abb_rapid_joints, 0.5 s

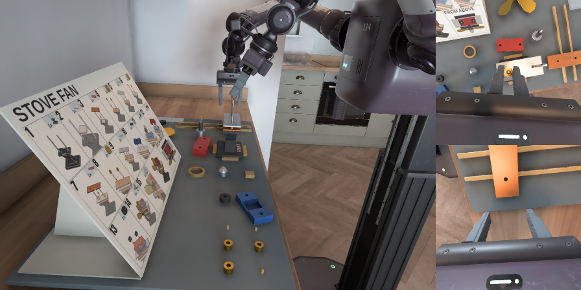R joints 125 53 -133 110 -70 14 -127, 455 -281 93, 0 0 -100, 100 -1 0, 62. L joints 126 28 -106 123 -69 0 -9, 455 33 209, 44 -12 -89, -26 -96 0, 14. Torso joints 776. Base. Camera 499 789 381, 0 -91 -40, -100 -2 5
T_ROB_R: MoveAbsJ [124.6,52.5,-132.7,109.9,-69.9,14.3,-127.3], vmax, fine, tool0;
T_ROB_R: g_MoveTo 61.7;
T_ROB_L: MoveAbsJ [126.3,27.6,-105.8,123.4,-68.8,0.3,-8.7], vmax, fine, tool0;
T_ROB_L: g_MoveTo 13.8;
Set_torso [776.0];
Set_base [0.0,0.0,0.0];

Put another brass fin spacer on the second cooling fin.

T_ROB_L: MoveAbsJ [122.8,26.6,-108.2,123.7,-66.9,-4.7,-8.4], vmax, fine, tool0;
T_ROB_L: g_MoveTo 0.0;
Set_base [0.1,0.0,0.0];
